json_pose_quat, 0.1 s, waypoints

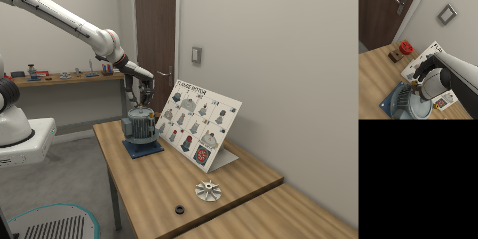R 583 6 197, 5 -8 -100, 91 42 1, 23, tips 21 44 177, 34 89 178, 9 89 178, -14 57 94, -30 56 85. Base. Camera 459 -889 512, 30 86 -41, 95 -32 3
{"arm": {"position": [0.583, 0.006, 0.197], "rotation": [0.042, 0.536, 0.843, -0.022], "gripper": 0.023, "thumb": [0.021, 0.044, 0.177], "index": [0.034, 0.089, 0.178], "middle": [0.009, 0.089, 0.178], "ring": [-0.014, 0.057, 0.094], "little": [-0.030, 0.056, 0.085]}, "base": [0.000, 0.000, 0.000]}

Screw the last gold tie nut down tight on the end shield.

{"arm": {"position": [0.583, 0.006, 0.194], "rotation": [0.039, 0.540, 0.841, -0.018], "gripper": 0.012, "thumb": [0.021, 0.049, 0.177], "index": [0.034, 0.082, 0.178], "middle": [0.009, 0.084, 0.178]}}
